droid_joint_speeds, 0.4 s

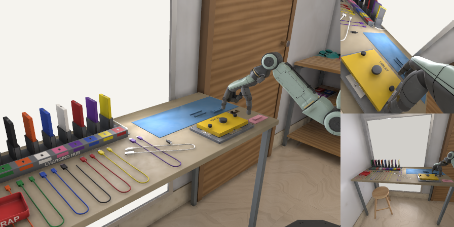R joints 41 1 126 6 -91 -8, 450 -270 874, 0 0 -100, 85 -52 0, 68, tips 19 -3 148, 19 115 151, 8 52 90, -13 48 79. Torso joints 619. Base. Camera 767 991 1388, -2 -92 -39, -100 1 1

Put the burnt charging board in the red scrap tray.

[0.10, 0.01, -0.09, -0.01, 0.11, 0.02, 0.60, 0.000, 0.031, -0.010, 0.000, -0.033, -0.006, 0.000, 0.000, 0.000, 0.000, 0.000, 0.000, 0.000, 0.000, 0.000, 0.000]
